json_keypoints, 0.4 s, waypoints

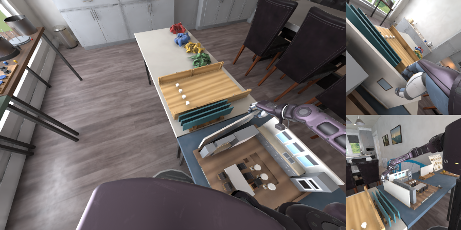R 508 -343 128, 18 3 -98, 76 64 16, 19, tips 12 23 105, 20 55 105, 6 55 105, -8 35 53, -18 32 48. Base. Head 10 58. Camera 118 9 628, 52 9 -85, 17 -98 0
{"arm": {"points": [486.9, -346.2, 245.8, 493.5, -355.2, 124.7, 523.1, -330.3, 130.8], "thumb": [12.4, 23.4, 104.5], "index": [19.5, 54.9, 105.1], "middle": [5.7, 55.5, 105.5], "ring": [-8.4, 34.5, 53.1], "little": [-17.8, 32.2, 48.3]}, "base": [0.0, 0.0, 0.000], "head": [0.175, 1.011]}

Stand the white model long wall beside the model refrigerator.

{"arm": {"points": [486.4, -345.8, 254.5, 492.9, -354.7, 133.5, 522.5, -329.8, 139.5], "thumb": [12.4, 23.1, 104.5], "index": [19.5, 55.0, 105.1], "middle": [5.8, 56.0, 105.6], "ring": [-8.4, 34.0, 54.9], "little": [-17.9, 32.7, 49.8]}, "head": [0.173, 1.011]}
